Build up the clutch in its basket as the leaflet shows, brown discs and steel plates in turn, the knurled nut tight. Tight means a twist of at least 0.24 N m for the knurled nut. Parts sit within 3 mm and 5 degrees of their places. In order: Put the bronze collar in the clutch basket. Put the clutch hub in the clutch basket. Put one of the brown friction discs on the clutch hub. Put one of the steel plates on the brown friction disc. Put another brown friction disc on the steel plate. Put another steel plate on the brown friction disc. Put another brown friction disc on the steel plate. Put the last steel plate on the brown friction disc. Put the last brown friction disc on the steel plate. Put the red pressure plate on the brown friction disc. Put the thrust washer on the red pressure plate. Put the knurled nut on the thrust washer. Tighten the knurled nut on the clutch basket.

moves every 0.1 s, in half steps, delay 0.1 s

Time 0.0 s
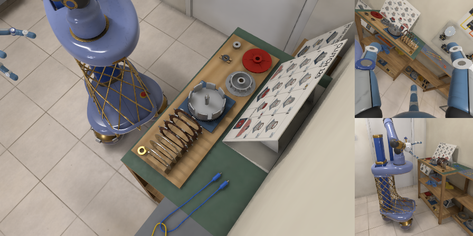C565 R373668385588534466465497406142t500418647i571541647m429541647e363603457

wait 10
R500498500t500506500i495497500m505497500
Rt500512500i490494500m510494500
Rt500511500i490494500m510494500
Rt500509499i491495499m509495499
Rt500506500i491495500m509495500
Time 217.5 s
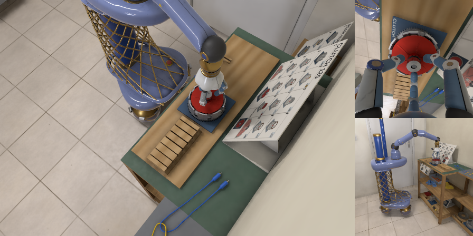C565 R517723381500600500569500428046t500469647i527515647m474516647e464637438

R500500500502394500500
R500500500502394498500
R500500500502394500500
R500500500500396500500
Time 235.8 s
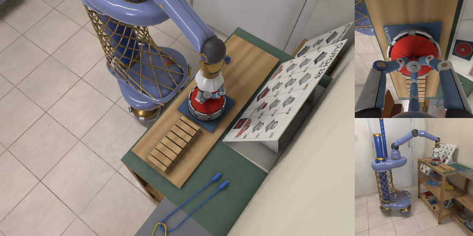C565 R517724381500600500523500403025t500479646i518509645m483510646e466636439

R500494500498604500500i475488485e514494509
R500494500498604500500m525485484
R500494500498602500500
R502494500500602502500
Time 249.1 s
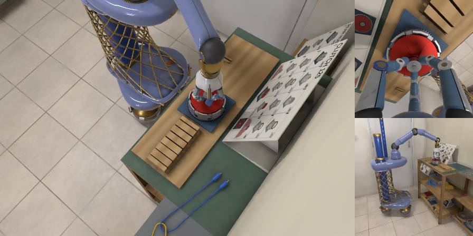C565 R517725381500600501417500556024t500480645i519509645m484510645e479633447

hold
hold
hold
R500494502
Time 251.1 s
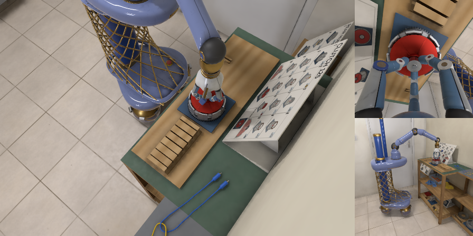C565 R517725381500600500430500571024t500480645i520508646m484510645e480633447

hold
R498494502500512500500
R498494500500518500500
Rt501528483i460490472m528471472
R498494502
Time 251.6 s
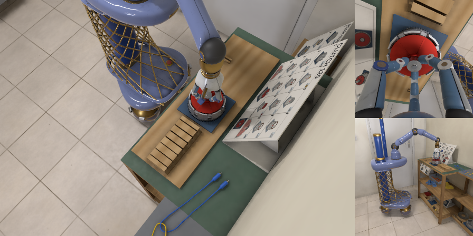C565 R517725381500600501434500576025t500480645i520507646m484511645e481633448

hold
Rt501528483i459491472m527469472
R498494502500506500500t501528483
Rt501528483
Rt501528483i459492472m526469472
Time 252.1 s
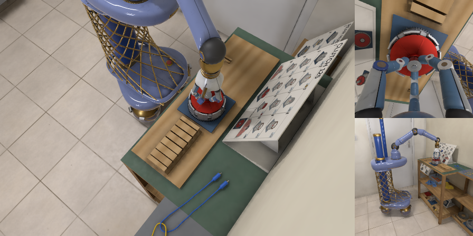C565 R517725381500600500435500576025t500480645i520508646m484511645e481633448

Rt501522488i466490479m524475479
R498492502t500508497i488497496m508491496
Rt500499500i500501500m499500500
R498492500t500499500i500501500m499500500
R498488500t500499499i501502499m498500499
R500474502t500499499m499500499
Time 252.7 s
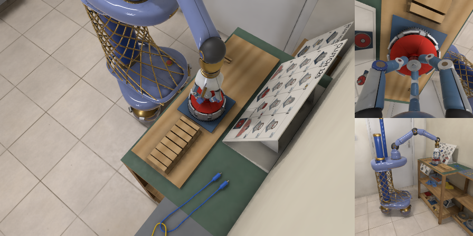C565 R516723381500600500436500577030t500477646i521508646m482513646e481633448

R497458503498500500500t500495500i505504500m494502500
R485446513493500496500t500488501i509508501m488506501
R472440524485500493500t500487501i510509501m487506501
R459444534478500487500
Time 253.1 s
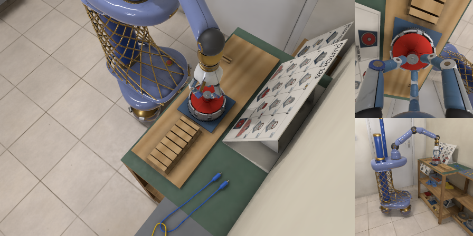C565 R515715382501600497436503577040t500472646i525511646m477515646e479627452

R452450540475500484500i504504500m495502500
R447454543473500486500
R449460542474500486500
R459468534482500490500m499500500
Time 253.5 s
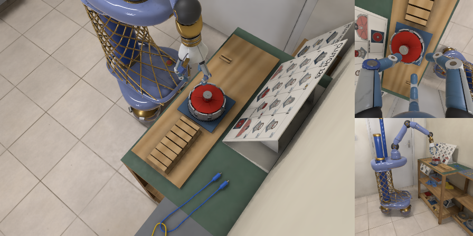C565 R505704390512597478438525574059t500463646i532518647m468519647e467608470

R472478522487500493500
R487490511
hold
hold
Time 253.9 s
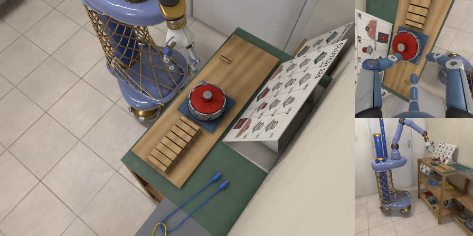C565 R499699395518593467440537571059t500462646i533519647m467519647e459601481

hold
hold
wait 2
R500502498
hold
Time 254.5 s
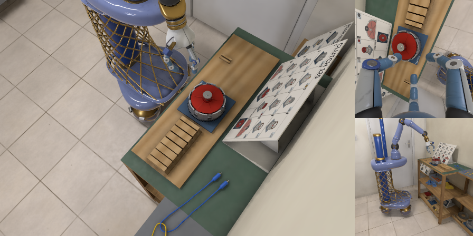C565 R499699395518593468440536571059t500462646i533519647m467519647e460601480

hold
hold
hold
hold
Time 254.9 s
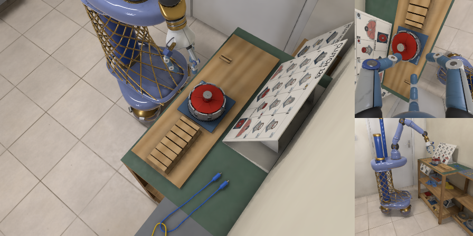C565 R499699395518593468440536571059t500462646i533519647m467519647e460602480

hold
hold
hold
hold
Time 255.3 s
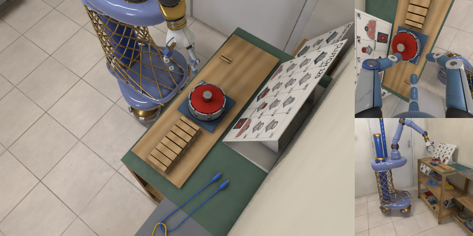C565 R499699395518593468440536571059t500462646i533519647m467519647e460602480

hold
hold
hold
hold
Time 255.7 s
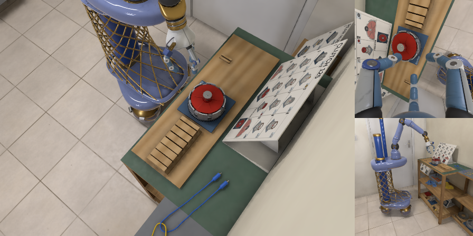C565 R499699395518593468440536571059t500462646i533519647m467519647e460602480

done
